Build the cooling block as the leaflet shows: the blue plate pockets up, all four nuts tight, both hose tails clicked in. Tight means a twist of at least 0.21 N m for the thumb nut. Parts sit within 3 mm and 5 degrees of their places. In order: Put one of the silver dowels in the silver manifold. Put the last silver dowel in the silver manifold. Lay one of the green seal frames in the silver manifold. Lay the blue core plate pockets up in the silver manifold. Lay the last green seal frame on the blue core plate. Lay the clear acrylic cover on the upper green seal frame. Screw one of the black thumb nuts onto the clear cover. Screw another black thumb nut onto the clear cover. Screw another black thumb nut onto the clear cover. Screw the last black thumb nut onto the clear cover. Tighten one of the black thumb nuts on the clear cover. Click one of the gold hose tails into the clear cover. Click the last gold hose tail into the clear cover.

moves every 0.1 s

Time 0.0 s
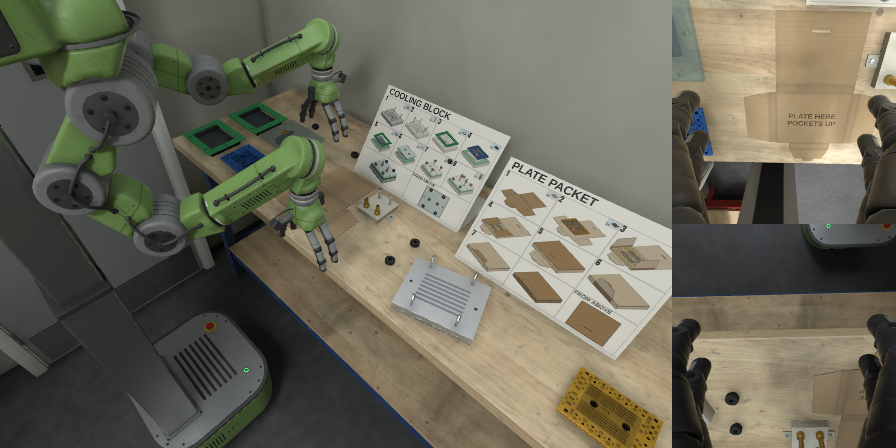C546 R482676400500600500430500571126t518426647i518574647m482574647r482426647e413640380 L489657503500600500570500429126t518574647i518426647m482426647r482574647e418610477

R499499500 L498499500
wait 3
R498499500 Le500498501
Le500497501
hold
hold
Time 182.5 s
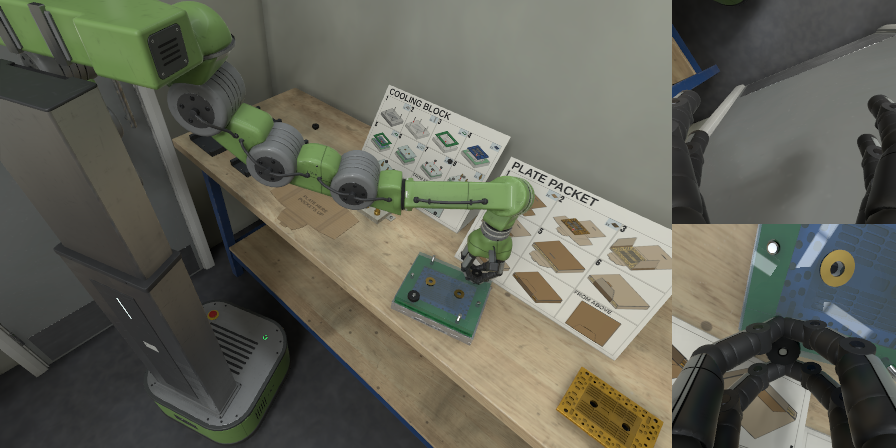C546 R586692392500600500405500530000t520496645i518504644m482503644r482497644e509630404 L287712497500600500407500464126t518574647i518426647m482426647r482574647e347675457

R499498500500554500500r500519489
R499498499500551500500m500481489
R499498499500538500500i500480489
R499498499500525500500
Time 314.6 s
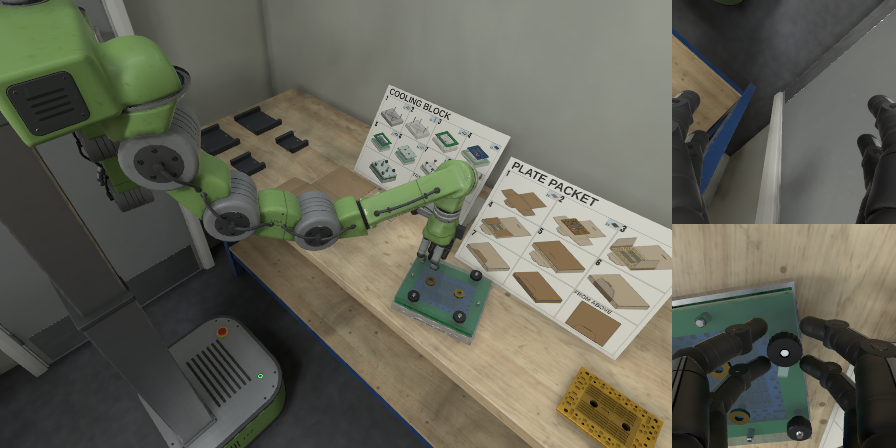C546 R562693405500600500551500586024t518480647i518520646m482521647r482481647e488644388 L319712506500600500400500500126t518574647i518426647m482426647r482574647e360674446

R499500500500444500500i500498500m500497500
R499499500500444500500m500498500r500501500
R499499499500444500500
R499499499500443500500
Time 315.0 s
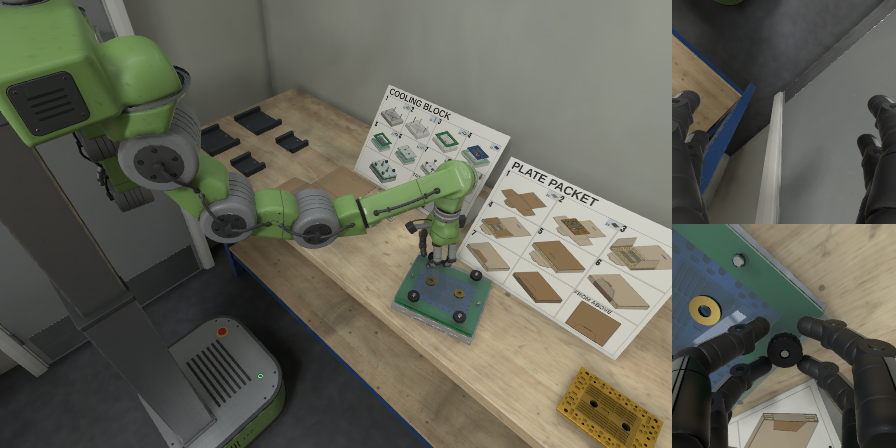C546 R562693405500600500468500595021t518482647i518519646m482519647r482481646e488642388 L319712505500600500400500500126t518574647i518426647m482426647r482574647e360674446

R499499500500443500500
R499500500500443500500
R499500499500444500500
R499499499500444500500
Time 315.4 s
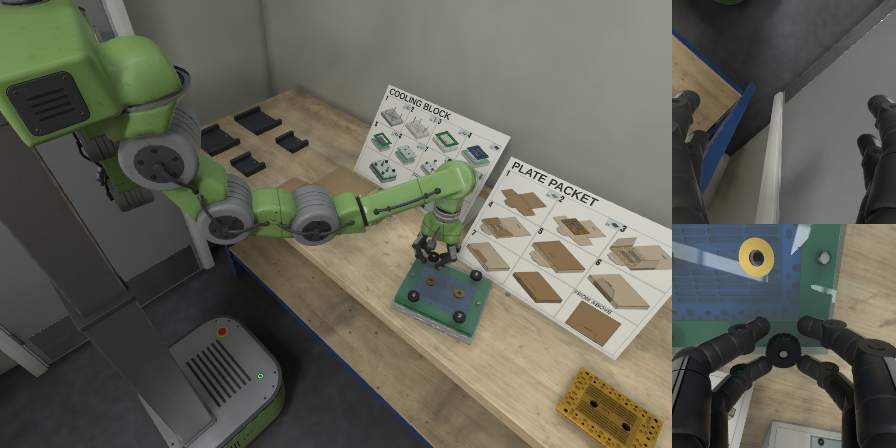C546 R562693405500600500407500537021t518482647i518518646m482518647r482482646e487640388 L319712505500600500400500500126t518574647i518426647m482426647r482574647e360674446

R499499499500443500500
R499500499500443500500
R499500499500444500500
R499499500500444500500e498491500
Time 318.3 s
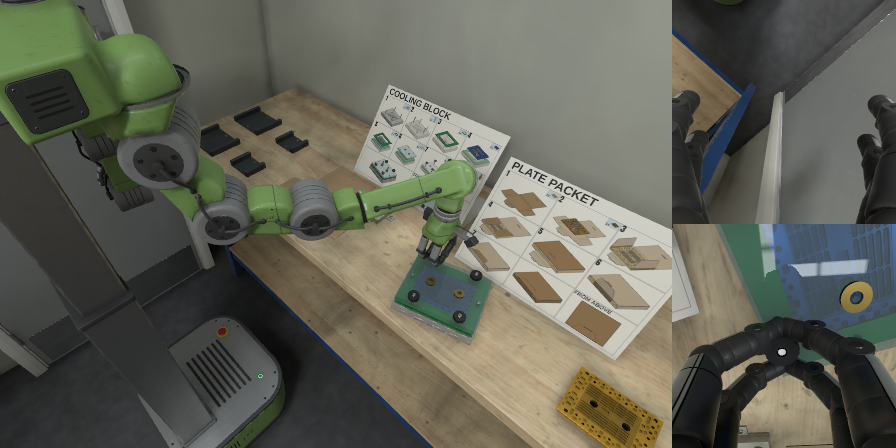C546 R562692405500600500420500440000t519496644i518503644m482506645r482495645e487636388 L319712506500600500400500500126t518574647i518426647m482426647r482574647e360673446

R500498499500553500500
R500498499500552499500
R500498499499552499500
R500498498500553500500
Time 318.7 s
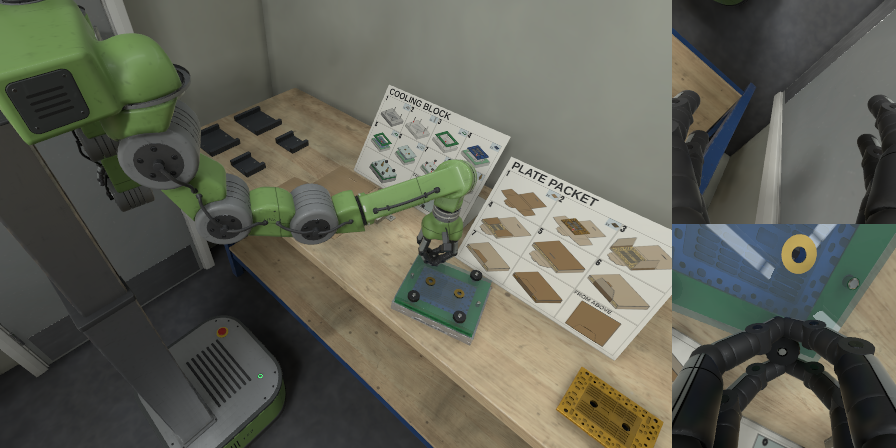C546 R562692405500600500401500516000t519496644i518503644m482506646r482495645e487639388 L318712506500600500400500500126t518574647i518426647m482426647r482574647e360673446

R500498498500553500500
R500498498500553500500t499512494i500481489m500481489
R500498498500553500500m500480489
R500498498500553500500
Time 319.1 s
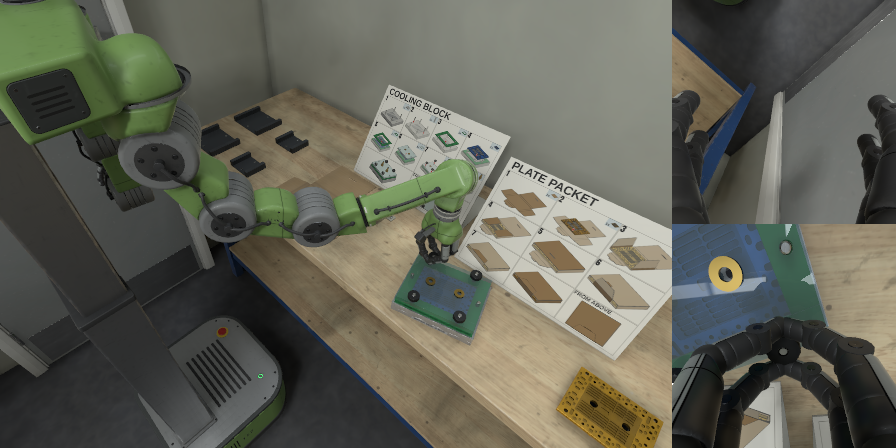C546 R562692405500600500443500582000t519497644i518503644m482503645r482498645e488642388 L319712506500600500400500500126t518574647i518426647m482426647r482574647e360673446

R499498498500553500500t499512494
R499498498500552500500r500520488
R499499498500550500500i500480489m500479488
R499499498500538500500t499512493
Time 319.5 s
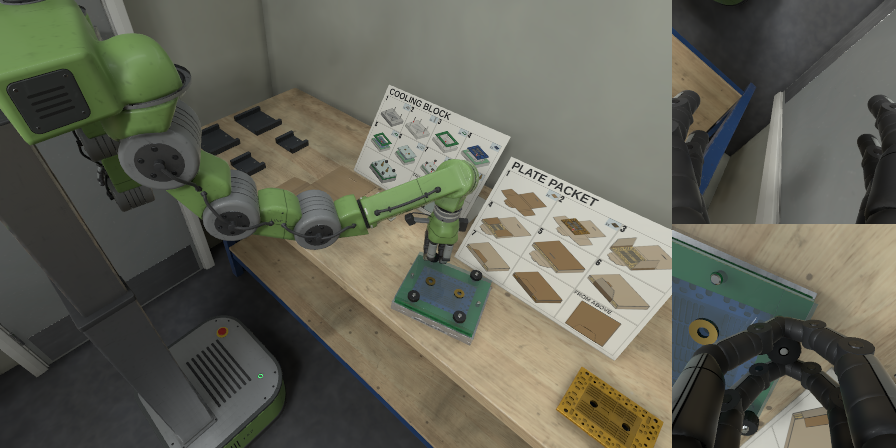C546 R562692405500600500519500598000t520497645i518503645m482503645r482498645e488644388 L319712506500600500400500500126t518574647i518426647m482426647r482574647e360673446

R499498498500525500500
R499499498500519500500i500479488
R499499498500517500500
R499499498500517500500
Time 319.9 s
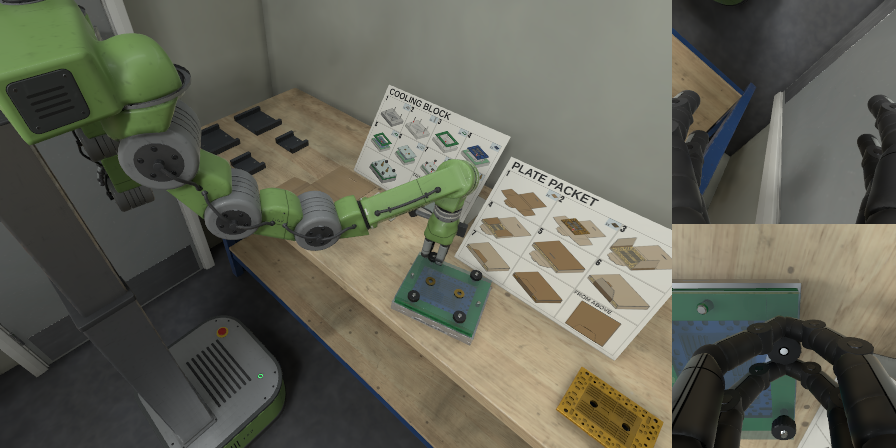C546 R562692405500600500550500587000t520497644i518503645m482503645r482498645e488644388 L319712506500600500400500500126t518574647i518426647m482426647r482574647e360673446

R499499498500517500500
R499499498500517500500r500521488
R499499498500518500500
R499499498500518500500
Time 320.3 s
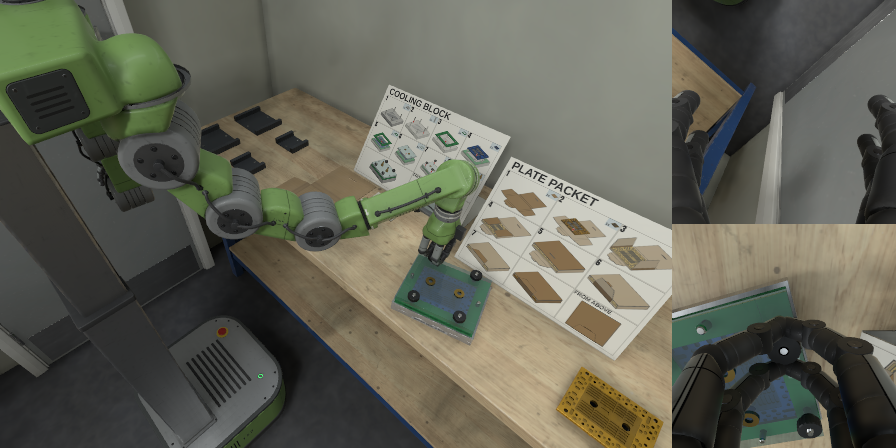C546 R562692405499600500571500570000t520497644i518503645m482503645r482498645e489645388 L319712506500600500400500500126t518574647i518426647m482426647r482574647e360673446

R499499498499517500500
R499499498499517500500
R499499498500517500500
R499499498500517500500
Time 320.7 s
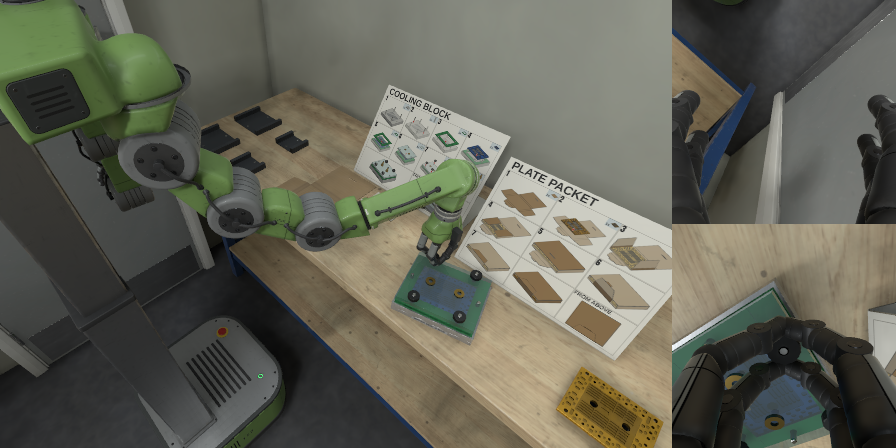C546 R562692405499600500587501549000t520497644i518503645m482503645r482498645e489645388 L319712506500600500400500500126t518574647i518426647m482426647r482574647e360673446

R499499498500517500500
R499499498500517499500
R499499498500517499500
R499499498500517500500m500479488
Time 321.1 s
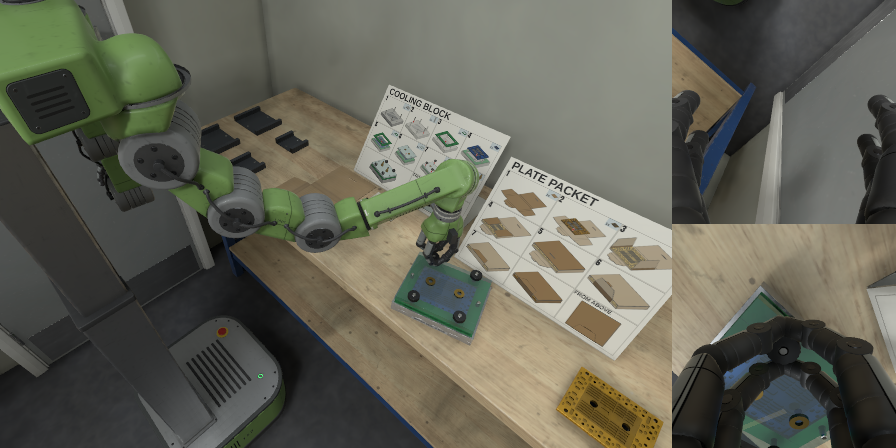C546 R562692405500600500597500524000t520497644i518503645m482503645r482497646e488646388 L319712506500600500400500500126t518574647i518426647m482426647r482574647e360673446

R499499498500517500500
R499499498500517500500
R498499498500518500500
R498499498500518500500
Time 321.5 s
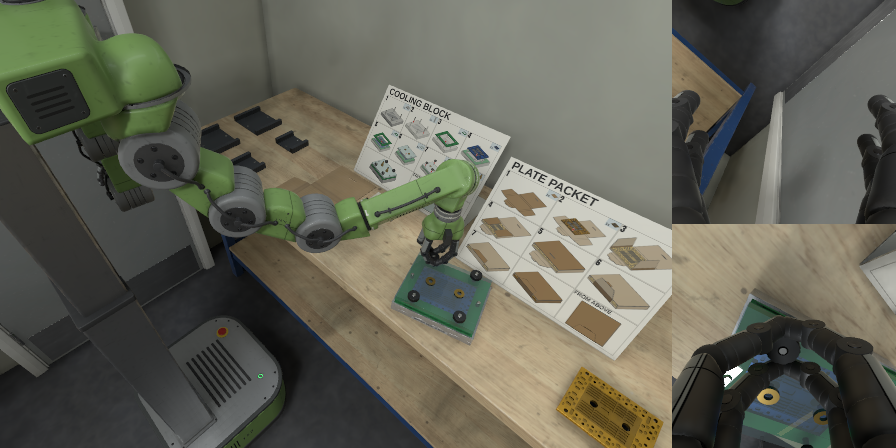C546 R562692405500600500600500497000t520497644i518503645m482503645r482497646e489646388 L319712506500600500400500500126t518574647i518426647m482426647r482574647e360673446

R499499498500517500500
R499499499500517500500
R498499499500516500500
R498499499500510500500t499510495i500483490m500483490r500519489
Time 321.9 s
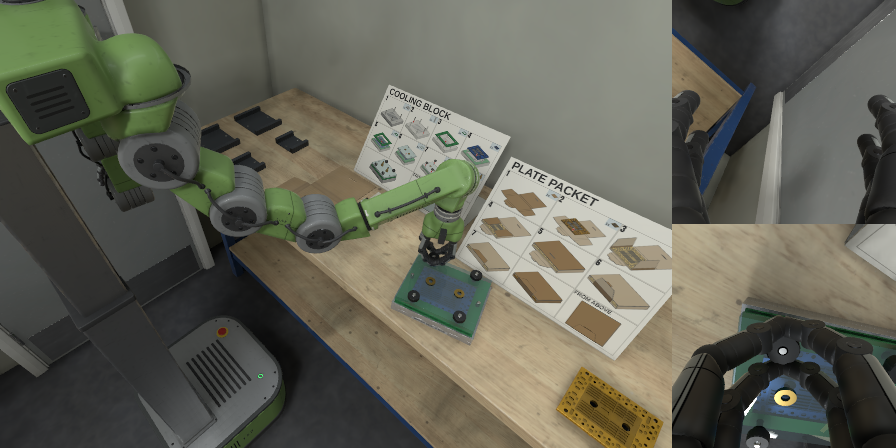C546 R562692405500600500596500471000t520497644i518503645m482502645r482497646e489646388 L319712506500600500400500500126t518574647i518426647m482426647r482574647e360673446

Rt499512494i500480488m500480489r500521487
Ri500479488m500479488r500523487
hold
Rt498512493r500523486
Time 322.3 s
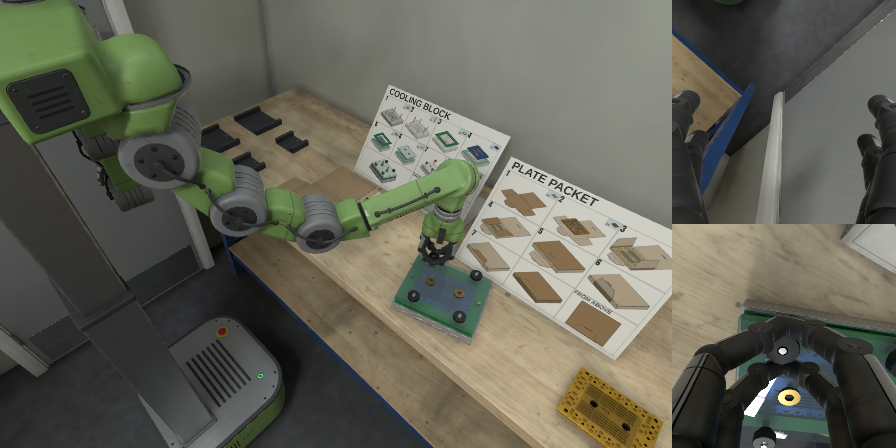C546 R562692405500600500595500468000t520498645i518503646m482502645r482496646e489647388 L319712506500600500400500500126t518574647i518426647m482426647r482574647e360673446

Rt498513493i500478487r500524486
Rt499510495i500481489m500482490r500521488
R498498499t499500498i500494495m500495496r500508494
R499498499500487500500t499488501i500509500m500511501r500492499
R499498499500464500500t499484502i500514501m500516501r500486500
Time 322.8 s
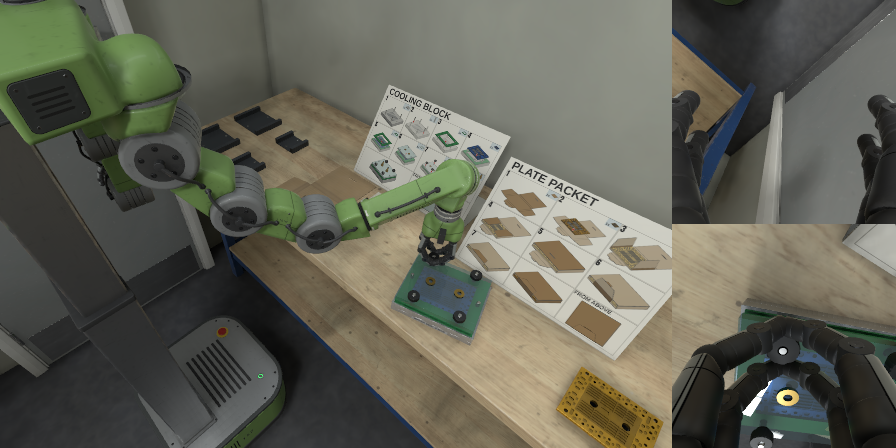C546 R562692405500600500597500476000t520496644i518504645m482502644r482496645e489646388 L319712506500600500400500500126t518574647i518426647m482426647r482574647e360673446

R498497499500448500500t499483503i500516502m500518503r500485502
R498498499500444500500t499488502i500514502m500515502r500487502
R499500500500443500500t499497501i500506501m500505501r500495501
R500500500500443500500t499501500i500501500r500499500
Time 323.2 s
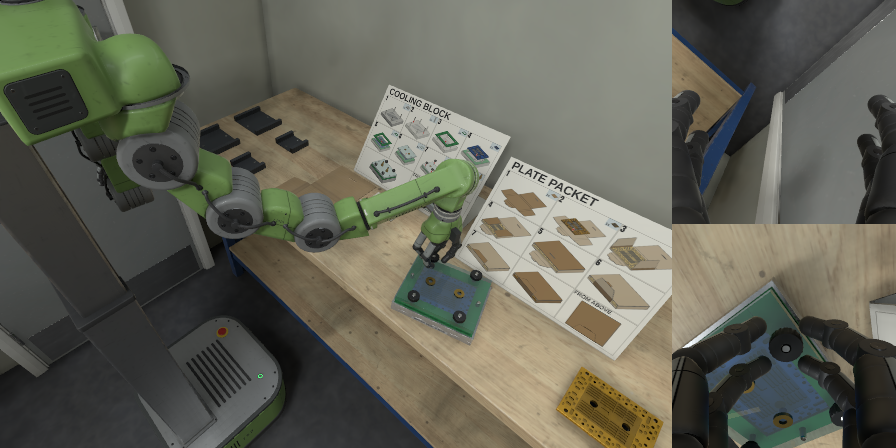C546 R562692405500600500584500555026t519479647i518521647m482520647r482480647e488645388 L318712505500600500400500500126t518574647i518426647m482426647r482574647e360673446

R499500500500443500500t500503500i500498500m500498500r500502500
R499500500500444500500
R499499499500444500500i500498500e500491500 Le500501500
R499499499500444500500
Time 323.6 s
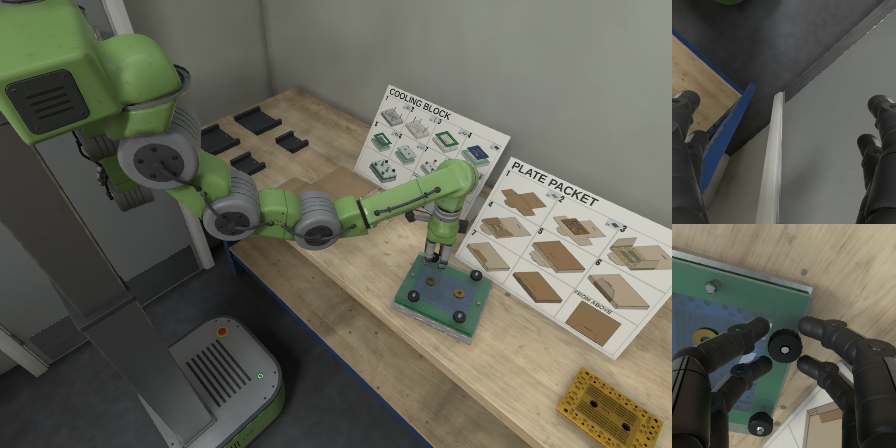C546 R562692405500600500513500599021t518482647i518519647m482518647r482482647e488643388 L319712506500600500400500500126t518574647i518426647m482426647r482574647e360674446

R499499499500443500500
R499499500500443500500
R499499500500443500500
R499500499500444500500
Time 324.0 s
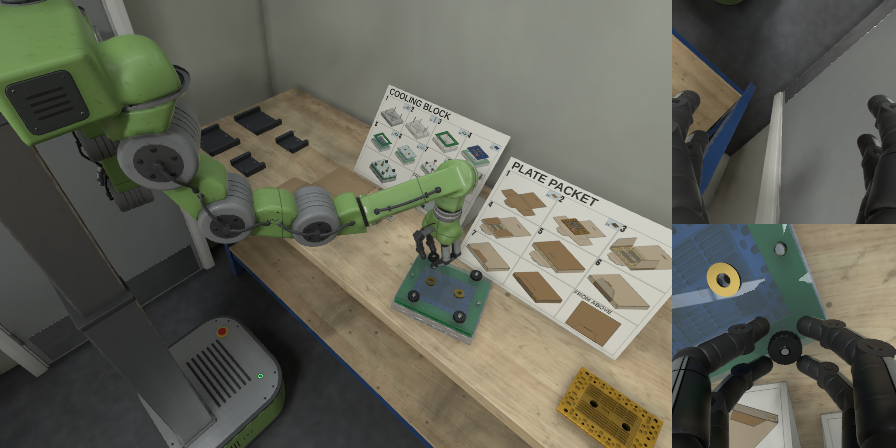C546 R562692405500600500433500574020t519482647i518518647m482518647r482482647e487640388 L319712505500600500400500500126t518574647i518426647m482426647r482574647e360674446

R499499499500444500500
R499499500500443500500
R499499500500444500500
R499500499500444500500
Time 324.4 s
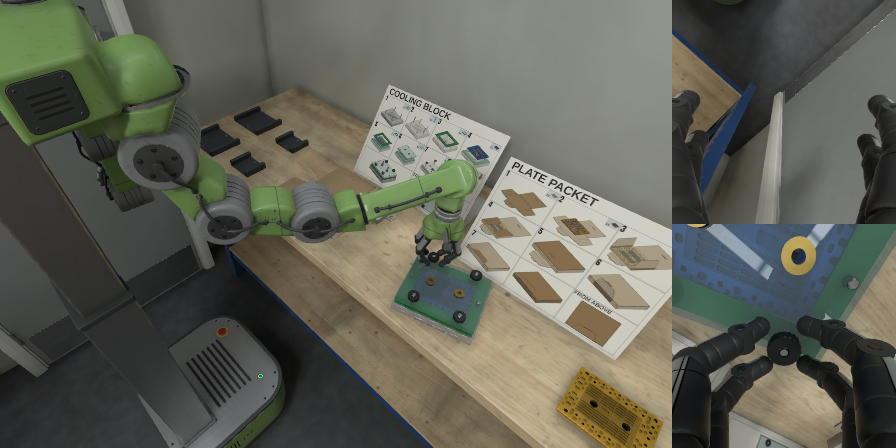C546 R562692405500600500400500497020t519482647i518518647m482518647r482482647e487638388 L319712505500600500400500500126t518574647i518426647m482426647r482574647e360674446

R499499499500443499500
R499499500500443499500
R499499500500443500500
R499499499500444500500
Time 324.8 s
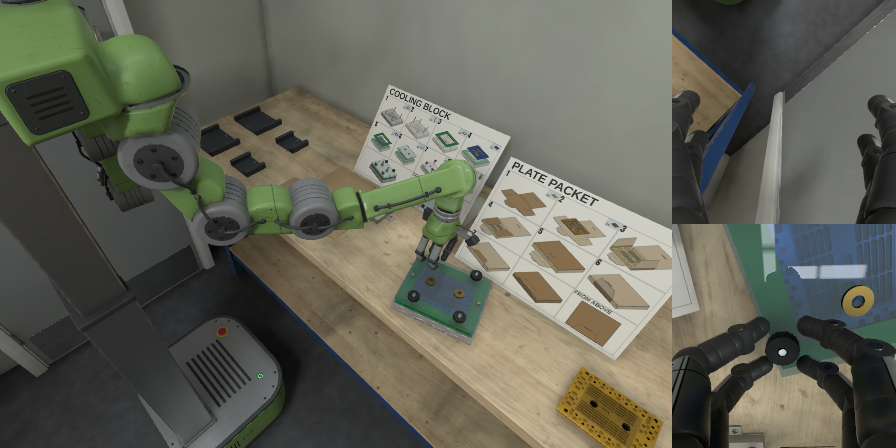C546 R562692405500600500438500422020t519482647i518518647m482518647r482482647e487635388 L319712505500600500400500500126t518574647i518426647m482426647r482574647e360674446

R500499499500444500500
R499500499500444500500
R499499500501444500500
R499499500500444500500e500489500
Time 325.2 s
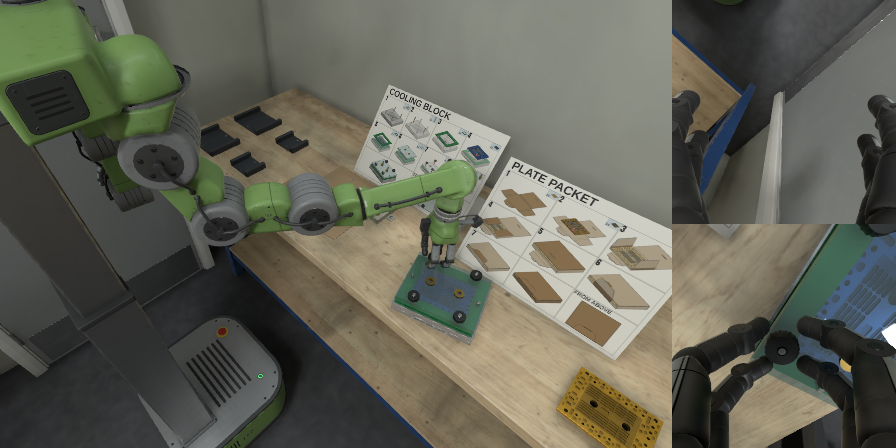C546 R562692405500600500519500402020t519482647i518518647m482518647r482482647e487632388 L319712505500600500400500500126t518574647i518426647m482426647r482574647e360674446

R499499499500457500500
R499499499500479500500
hold
hold
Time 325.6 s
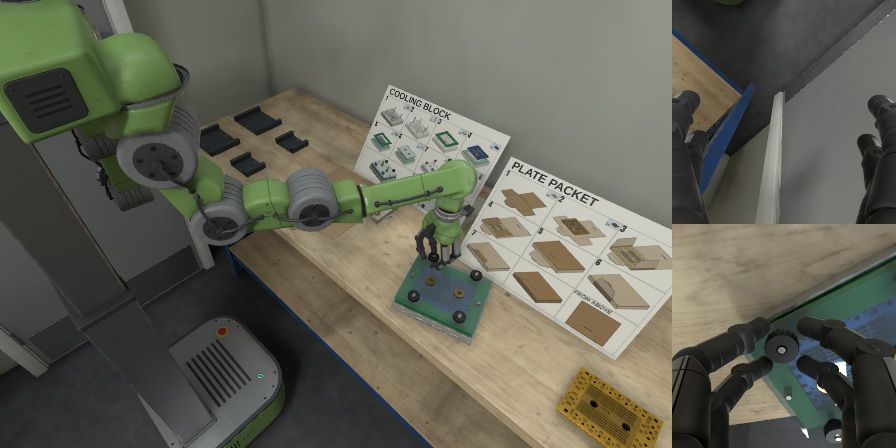C546 R562692405500600500555500417020t519482647i518518647m482518647r482482647e487629388 L319712505500600500400500500126t518574647i518426647m482426647r482574647e360673446

R499500500t500503500i500497500m500497500r500503500
Rt500506500i500495500m500495500r500506500
Ri500495500m500495500
Rt500506500i500495500m500495500r500506500
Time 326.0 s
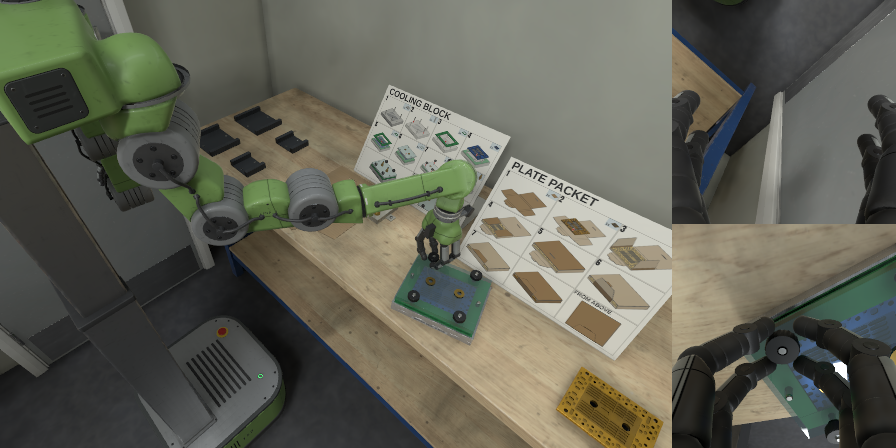C546 R562692405500600500555500417012t519487647i518514647m482515647r482486647e487629388 L319712505500600500400500500126t518574647i518426647m482426647r482574647e360673446

Rt500506500i500495500m500495500r500506500
Rt500506500i500495500m500495500r500506500
Rt500506500i500495500m500495500r500506500
Rt500505499i500494500m500495500r500501499
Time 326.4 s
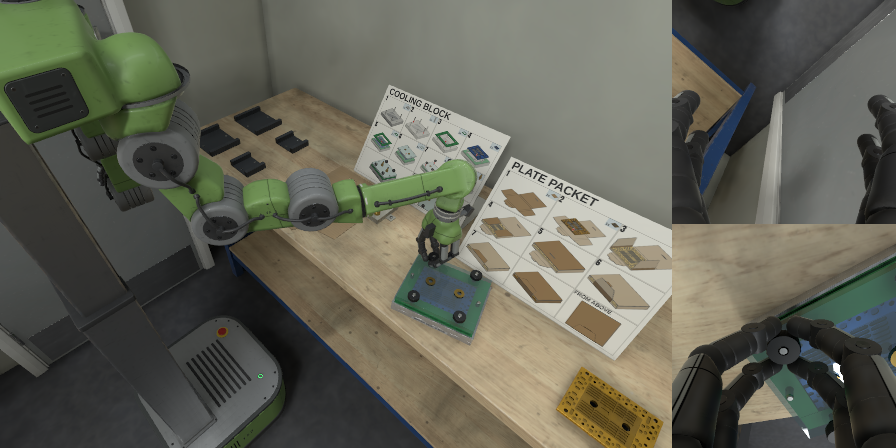C546 R562692405500600500555500416002t519492648i518510647m482509647r482491648e487629388 L318712506500600500400500500126t518574647i518426647m482426647r482574647e360673446

R499499498500503500500i500499500m500495500
R499499498500522500500t500508496i500490495m500491496r500511495
R499500499500542500500t500514492i500482490m500483490r500521490
R499499499500551500500t499519490i500475486m500477486r500527486
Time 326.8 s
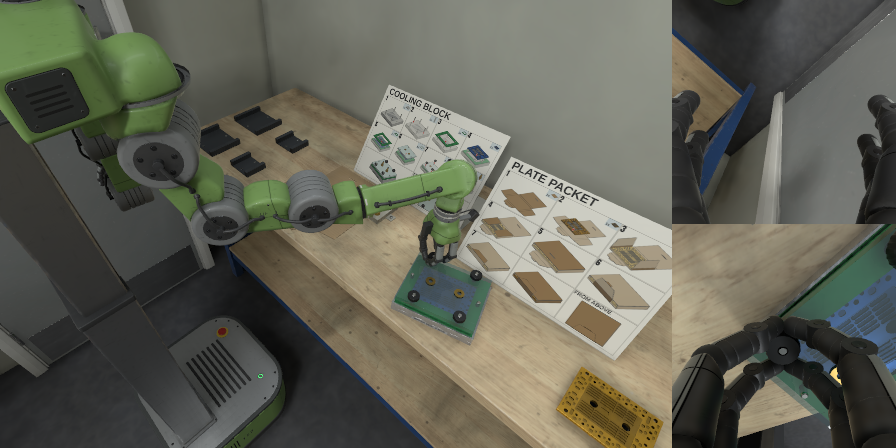C546 R562692405500600500526500403000t519494647i518507646m482506646r482493646e487631388 L319712506500600500400500500126t518574647i518426647m482426647r482574647e360673446

R499499499500553500500i500477487m500478487
R499498500500553499500
R499498500500552499500
R499498499500553500500
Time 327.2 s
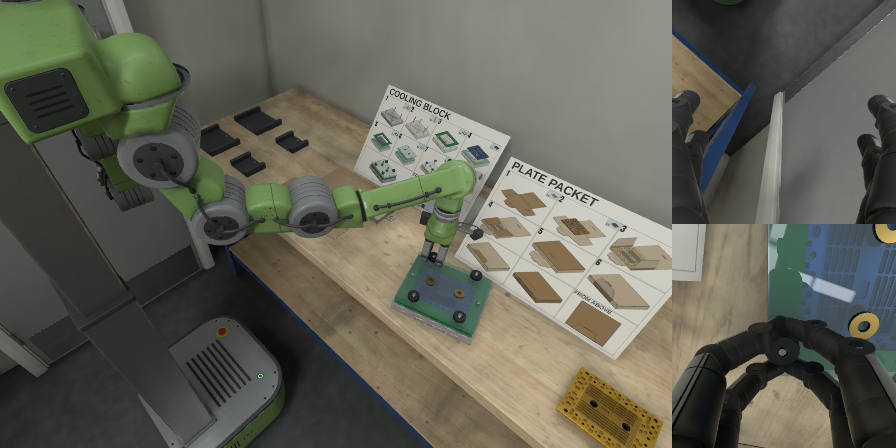C546 R562692405500600500448500415000t520498645i518504645m482506646r482495646e487635388 L319712506500600500400500500126t518574647i518426647m482426647r482574647e360673446

R500498499500553500500
R500498499500552500500
R499498499500552499500
R500499499500553499500
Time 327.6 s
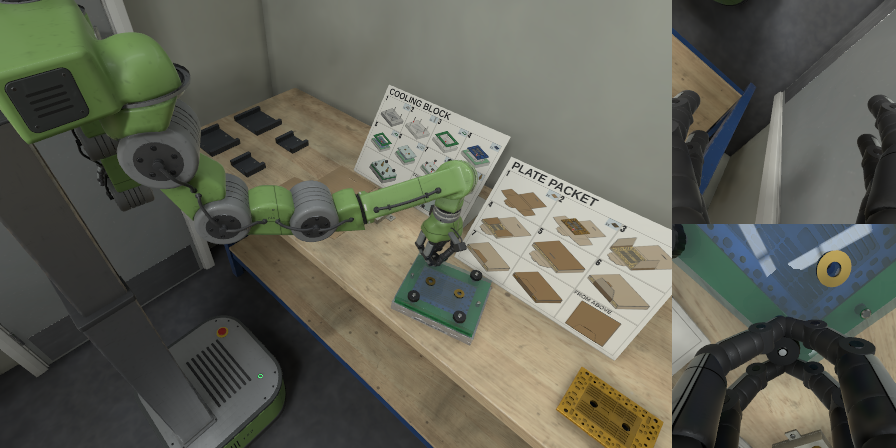C546 R562692405500600500403500478000t519498645i518504645m482506646r482495646e487638388 L319712506500600500400500500126t518574647i518426647m482426647r482574647e360673446

R500498499500553500500
R499498499500552500500
R499499498500552500500
R499499498500553500500
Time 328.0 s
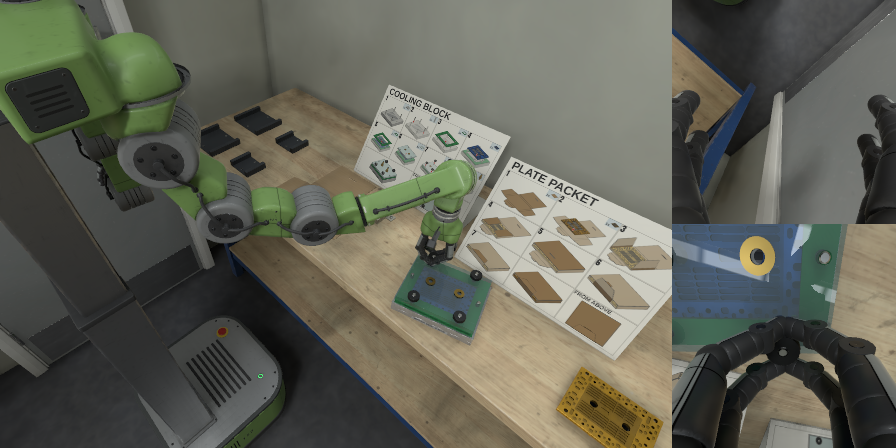C546 R562692405500600500416500555000t519498645i518504645m482506646r482495646e487640388 L319712506500600500400500500126t518574647i518426647m482426647r482574647e360673446

R499498498500553500500
R499498499500553501500
R499499498500553501500
R499499498500552500500
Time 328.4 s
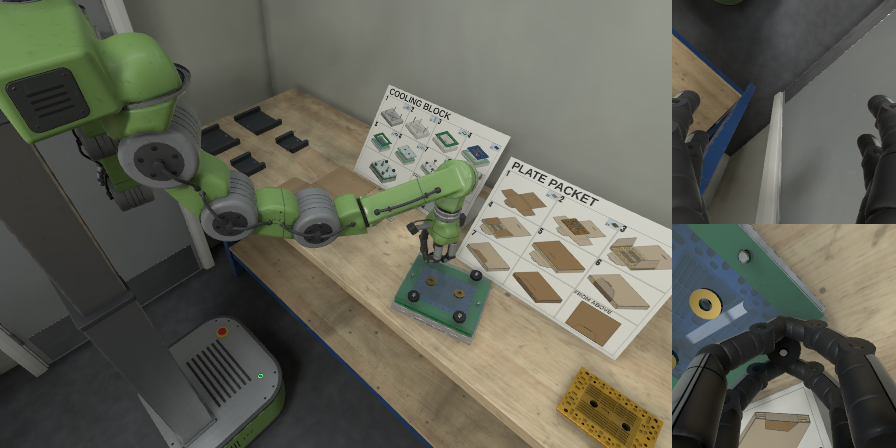C546 R562692405500600500481500598000t519499645i518504645m482506646r482496646e488642388 L319712506500600500400500500126t518574647i518426647m482426647r482574647e360673446

R498498499500552500500
R498498499500553500500
R499499499500550500500
R498498499500537500500
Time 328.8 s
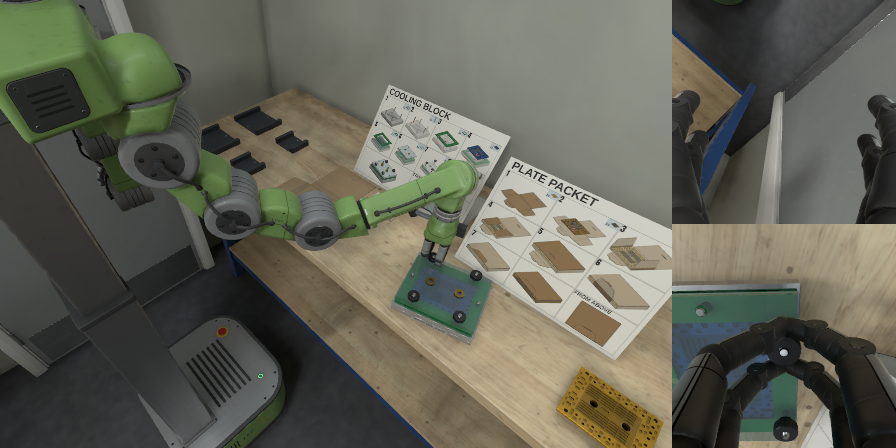C546 R562693405500600500556500583000t519499645i518505645m482506646r482496646e488644388 L319712506500600500400500500126t518574647i518426647m482426647r482574647e360673446

R498498499500525500500
R499499499500519500500r500523487
R498499499500517500500i500478488
R498498499500517500500
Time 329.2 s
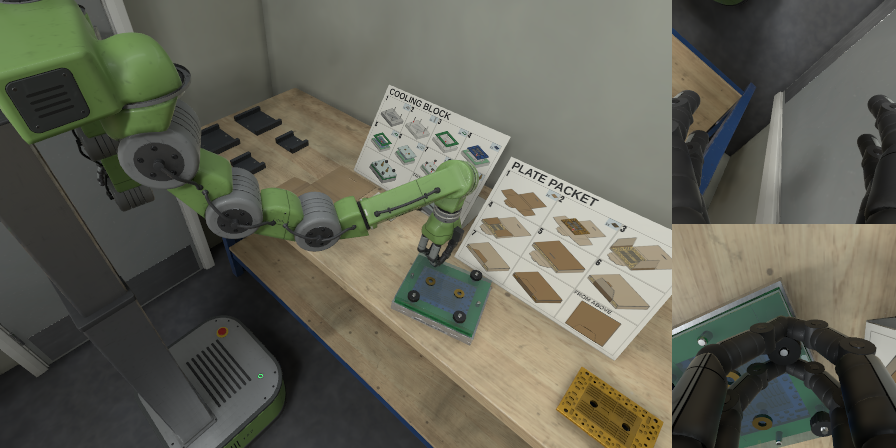C546 R562693405500600500580500560000t519499645i518505645m482506646r482496646e488645388 L319712506500600500400500500126t518574647i518426647m482426647r482574647e360673446

R498499499500517500500
R498499499500517500500i500478487m500477487
R498499499500517500500t499513493
R498499499500517500500
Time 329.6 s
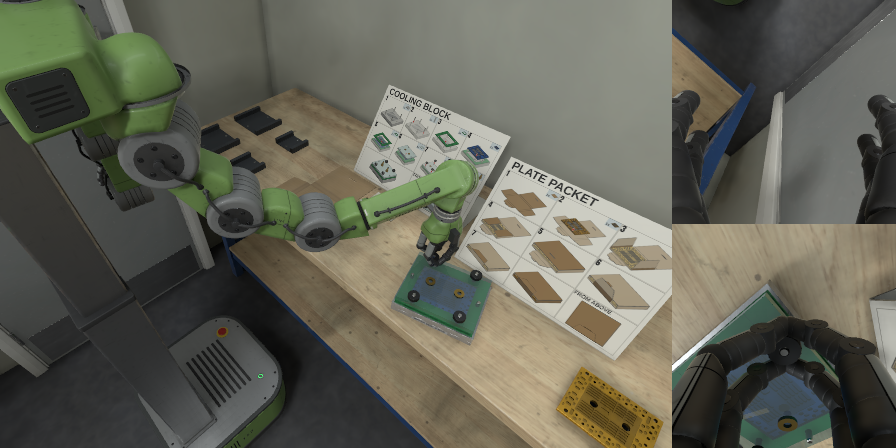C546 R562692405500600500593500536000t520499645i518505646m482506646r482496646e488645388 L319712506500600500400500500126t518574647i518426647m482426647r482574647e360673446

R498499499500517500500
R498499499500517500500
R498499499501520500500
R499499499501532500500
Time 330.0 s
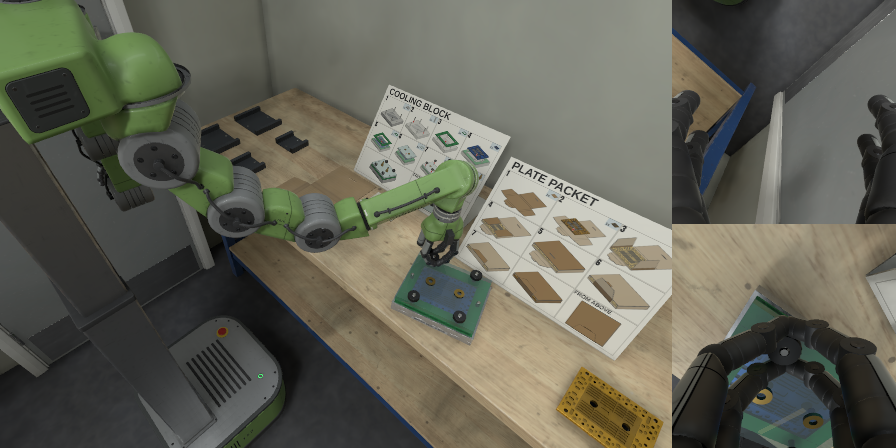C546 R562693405500600500600500509000t520500645i518506646m482506646r482496646e488646388 L319712506500600500400500500126t518574647i518426647m482426647r482574647e360673446

R499499499500542500500
R498499499500529500500i500477487
R498499499500510500500
hold
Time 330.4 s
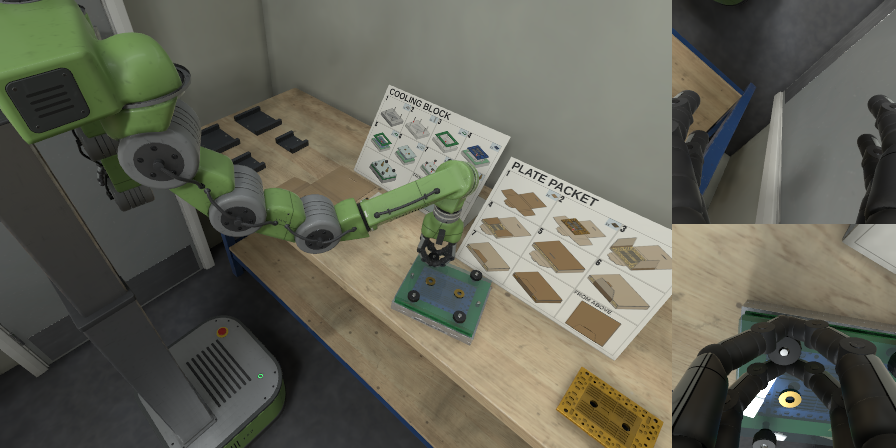C546 R562693405500600500595500468000t520499645i518506646m482506646r482496646e488646388 L319712506500600500400500500126t518574647i518426647m482426647r482574647e360673446

hold
R498498499t499510494i500480489m500480489r500520489
R498497499500496500500t499499498i500492495m500492495r500507495
R498498499500476500500t499487501i500507500m500506500r500492500
R498498499500454500500t499483502i500512501m500512501r500487501
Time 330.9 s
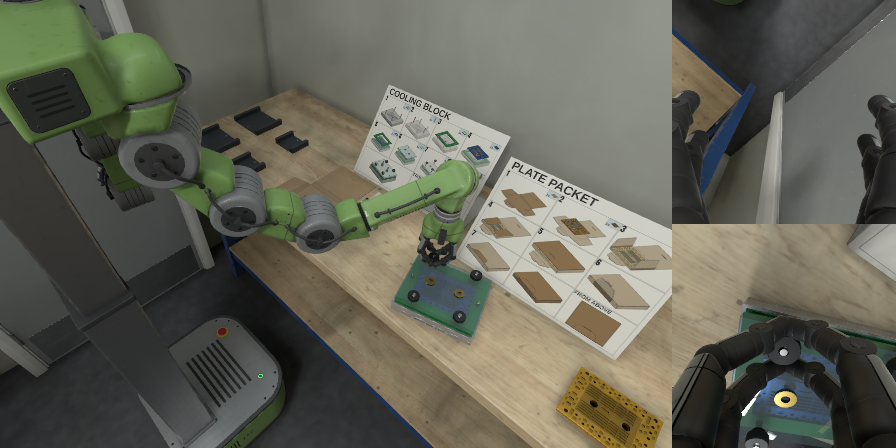C546 R562693405500600500599500483000t520498644i518506645m482507645r482494645e488646388 L319712506500600500400500500126t518574647i518426647m482426647r482574647e360673446

R498497499500444500500t499482503i500515501r500486501
R498498500500442500500t499487502i500513501m500509501r500488501
R499499500500443500500t499496500i500505500m500503500r500496500
R499500500500443500500t500501500i500500501
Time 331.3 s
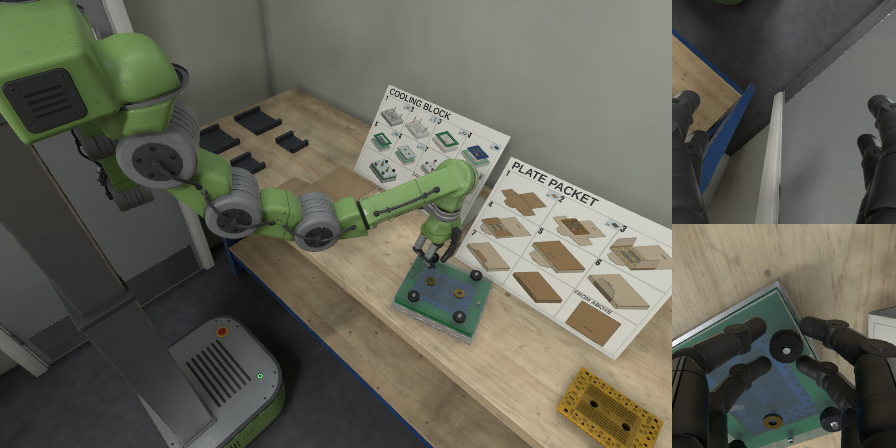C546 R562692405500600500577500563026t519479647i518521646m482518647r482480647e488645388 L318712505500600500400500500126t518574647i518426647m482426647r482574647e360673446

R500500500500443500500t500503500
R500499500500443500500i500498500r500501500
R499499500500443500500r500501500
R498499499500444500500
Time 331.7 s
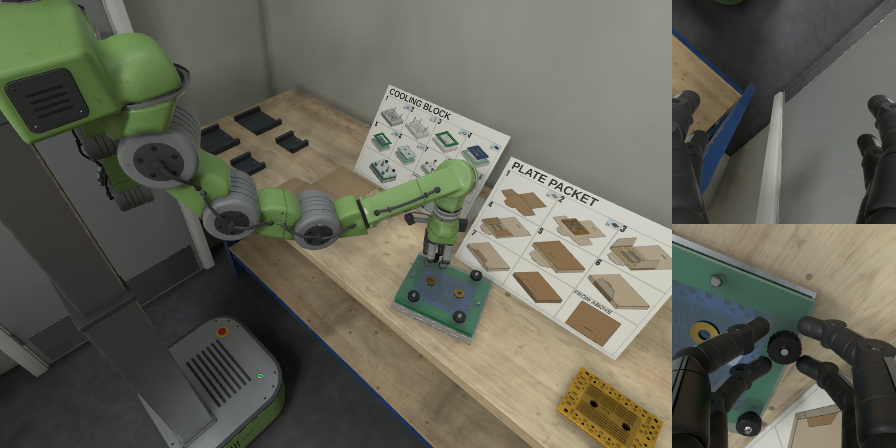C546 R562692405500600500501500600021t519482647i518519647m482518646r482481646e488643388 L319712506500600500400500500126t518574647i518426647m482426647r482574647e360673446

R499499499500444500500
R499500499500443500500e499491500 Le500501500
R499500500500443500500
R499499500500444500500
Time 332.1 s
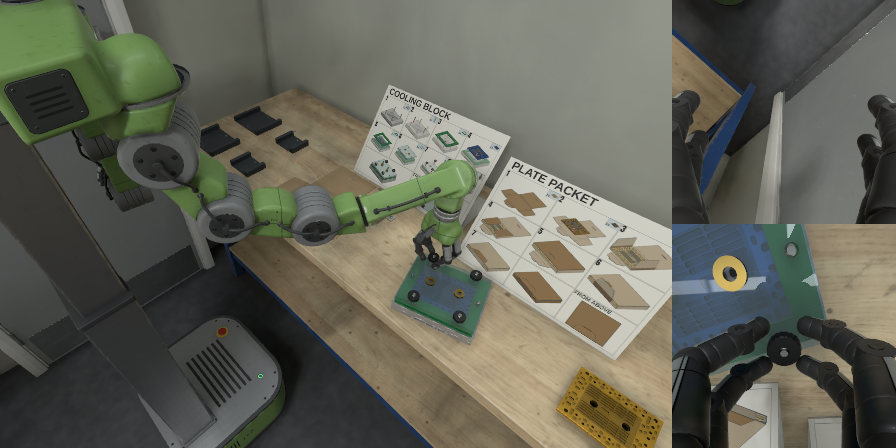C546 R562692405500600500425500566020t519482647i518518647m482518646r482482646e487640388 L319712505500600500400500500126t518574647i518426647m482426647r482574647e360673446

R499498500500444500500
R499499499500444500500
R499500499500444500500
R499499499500443500500
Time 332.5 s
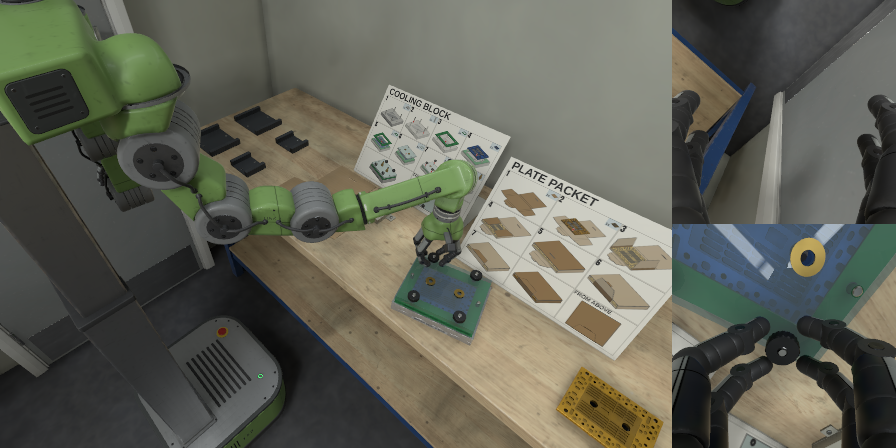C546 R562692405500600500401500486020t519482647i518518647m482518646r482482646e487637388 L319712506500600500400500500126t518574647i518426647m482426647r482574647e360673446

R499499500500443500500
R499499500500443500500
R499500499501443500500
R499500499501444500500
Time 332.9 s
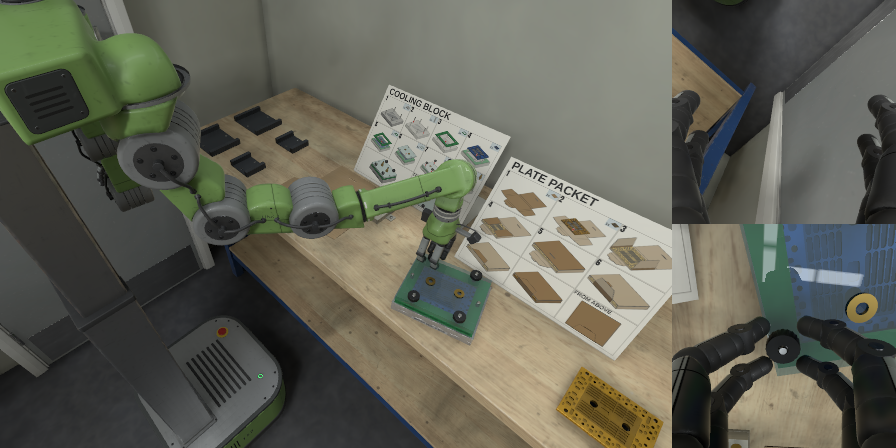C546 R562692405500600500447500415020t519482647i518518646m482518646r482482646e487634388 L319712506500600500400500500126t518574647i518426647m482426647r482574647e360673446

R499499499500444500500
R500499500500443499500
R499499500500443500500
R499499499500448500500
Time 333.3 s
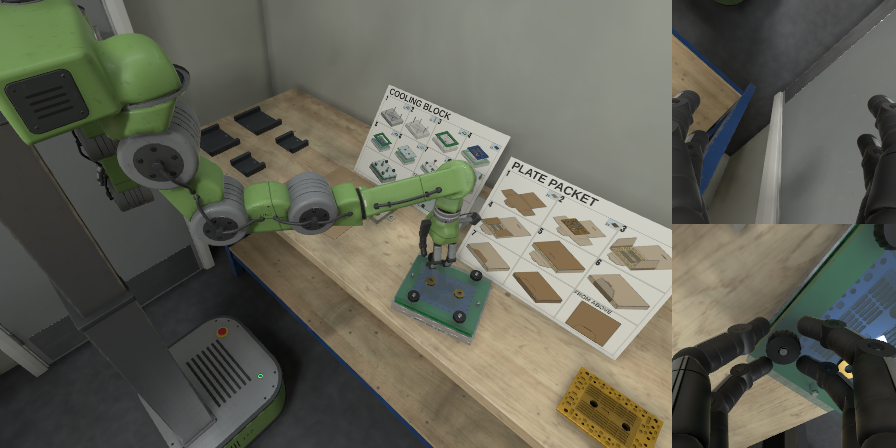C546 R562692405500600500530500405020t519482647i518518646m482518646r482482646e487631388 L319712505500600500400500500126t518574647i518426647m482426647r482574647e360673446

R499499500501468500500
hold
R499499499500498500500
hold
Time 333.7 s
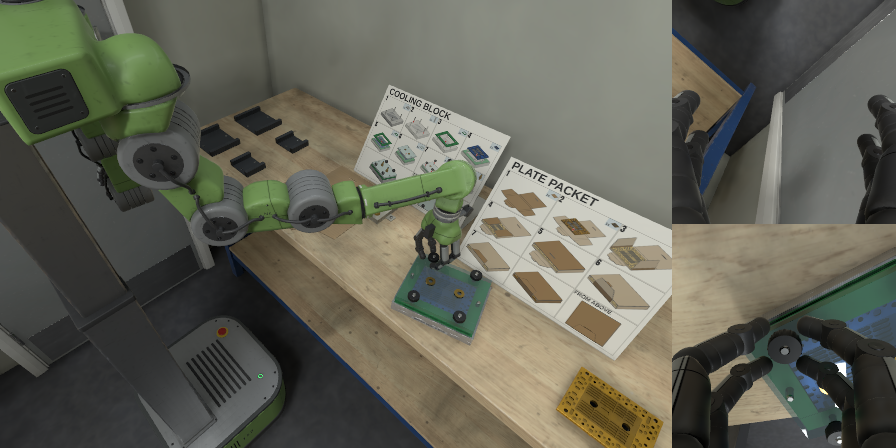C546 R562692405500600500556500417020t519482647i518518646m482518646r482482646e486630388 L319712505500600500400500500126t518574647i518426647m482426647r482574647e360673446

hold
Rt500503500i500497500m500498500r500502500
Rt500505500i500495500m500495500r500504500
Rt500505500r500505500
Rt500505500i500495500m500495500r500505500
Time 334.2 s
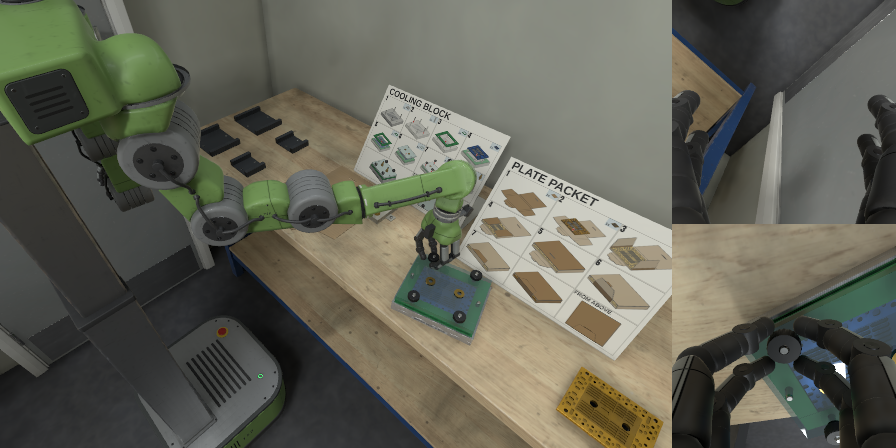C546 R562692405500600500556500417012t519486647i518515647m482515647r482485646e486630388 L319712505500600500400500500126t518574647i518426647m482426647r482574647e360673446

Rt500505500i500495500m500495500r500505500
Rt500505500i500495500m500495500r500505500
Rt500506500i500495500m500495500r500505500
Rt500506500i500500499m500495500r500505500
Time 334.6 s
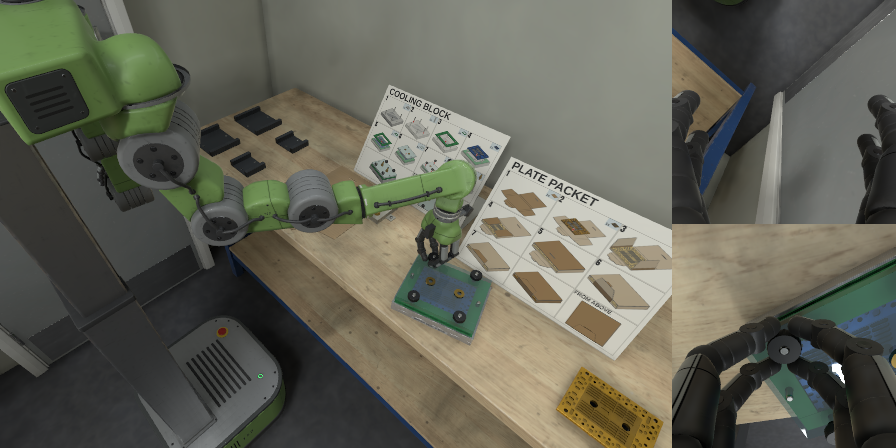C546 R562692405500600500556500417004t519491647i518511647m482509647r482490647e487630388 L319712506500600500400500500126t518574647i518426647m482426647r482574647e360673446

R499499499500504500500i500501499m500495500r500505500
R499500499500523500500t500504498i500494498m500496498r500504498
R499500499500542500500t500510494i500484494m500487493r500512494
R499499499500551500500t499516491i500476489m500479488r500520489
